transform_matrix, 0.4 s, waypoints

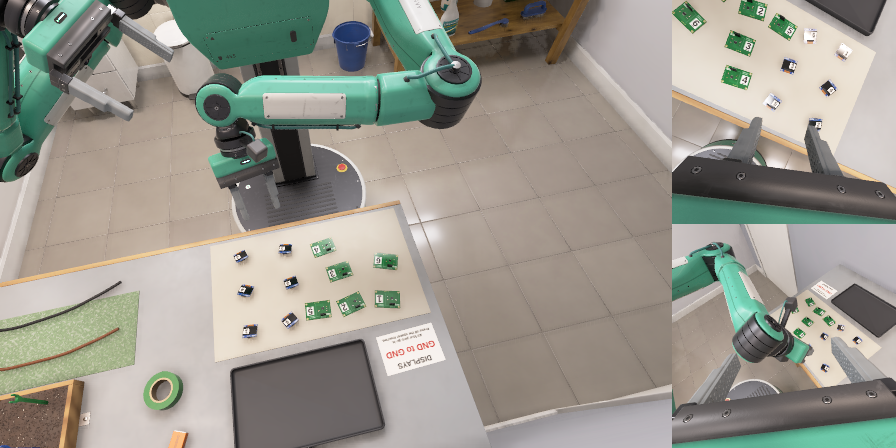R 439 -167 375, 33 71 -62, 88 -47 -7, 110. L 513 -67 120, 42 5 -91, 26 -96 7, 52. Base. Camera 931 21 702, -51 7 -86, 21 98 -5
right matrix: 0.339 0.880 0.334 0.439 0.520 -0.471 0.713 -0.167 0.784 -0.068 -0.617 0.375; gripper: 0.110
left matrix: 0.869 0.261 0.421 0.513 0.266 -0.963 0.048 -0.067 0.418 0.071 -0.906 0.120; gripper: 0.052
base: 0.000 0.000 0.000

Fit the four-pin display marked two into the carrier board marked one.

right matrix: 0.339 0.880 0.334 0.439 0.520 -0.470 0.713 -0.167 0.784 -0.068 -0.617 0.375
left matrix: 0.874 0.329 0.358 0.526 0.310 -0.944 0.110 -0.144 0.374 0.015 -0.927 0.082; gripper: 0.046
